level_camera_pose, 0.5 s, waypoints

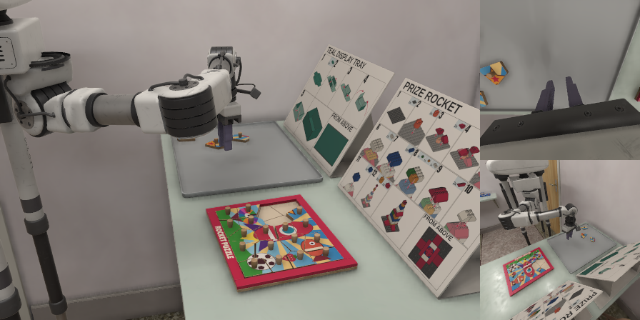R -50 453 1130, 0 100 -1, 43 0 -90, 24. Base. Camera 526, -1 41 91, 100 2 0
R488613532500600499543500410024 B500500500

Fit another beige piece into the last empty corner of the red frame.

R480617568500600500480500402024
